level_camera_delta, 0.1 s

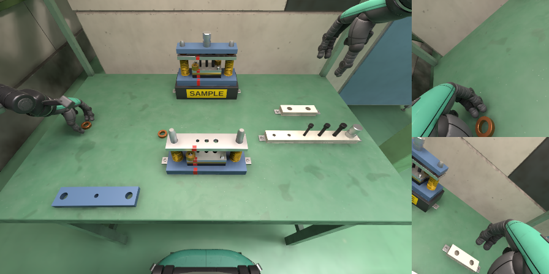R 293 202 385, 0 100 0, 1 0 100, 63, tips 15 8 125, 24 86 126, 6 86 125, -10 40 66, -22 39 59. L -430 450 417, 0 100 -1, 0 -1 -100, 45, tips 15 -16 124, 24 -77 125, 6 -76 125, -10 -40 66, -21 -40 59. Base. Head 0 44. Camera 465, 0 78 62, 100 0 0

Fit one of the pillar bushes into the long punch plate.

R500500500500500500501t500499500i500501500m500500500r500500499l500500499 L500501499500500500496t500497500i500503500m500503500r500500500l500500500 B500500500
